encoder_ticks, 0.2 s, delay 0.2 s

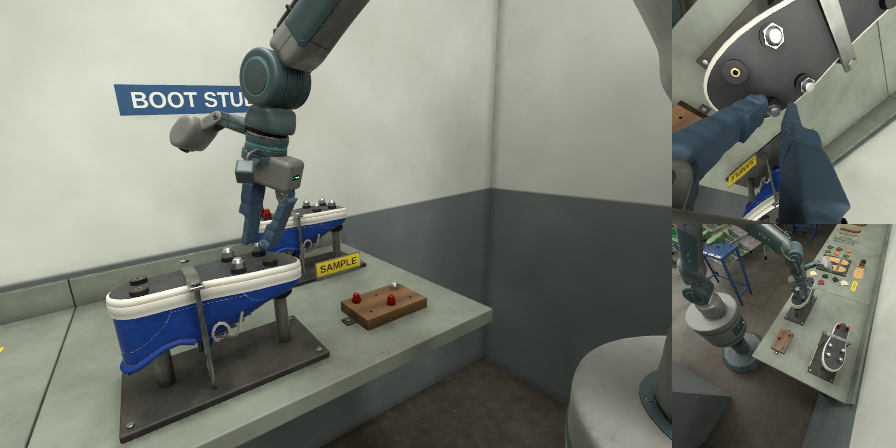R joints -16 22 104 3 36 80, 601 170 200, 30 12 -95, 87 37 32, 21. Torso joints 135. Camera 88 420 353, 74 -63 -25, -66 -75 -7
1868,2294,3233,2087,2452,2960,21,135

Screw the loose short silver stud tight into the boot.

1926,2335,3168,2290,2594,2271,21,135
